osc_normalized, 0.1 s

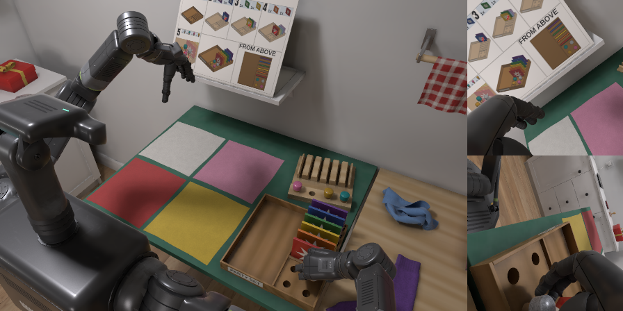R 385 -375 56, 39 18 -91, -40 92 1, 23, tips 14 27 124, 24 65 124, 6 64 125, -10 43 56, -22 42 51. L 513 116 423, 0 0 -100, -100 0 0, 96, tips 15 12 123, 21 -106 124, 4 -106 125, -13 -107 122, -28 -104 102. Base. Camera -153 -475 956, 63 40 -67, 51 -86 -3

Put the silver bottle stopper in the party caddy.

[0.002, 0.002, -0.008, 0.000, 0.000, 0.000, 0.84, 0.000, 0.000, 0.000, 0.000, 0.000, 0.000, 0.000, 0.000, 0.000, 0.000, 0.000, 0.000, 0.000, 0.000, 0.000, 0.000, 0.000, 0.000, 0.000, 0.000, 0.000, -1.00, 0.000, 0.000, 0.000, 0.000, 0.000, 0.000, 0.000, 0.000, 0.000, 0.000, 0.000, 0.000, 0.000, 0.000, 0.000, 0.000, 0.000, 0.000]
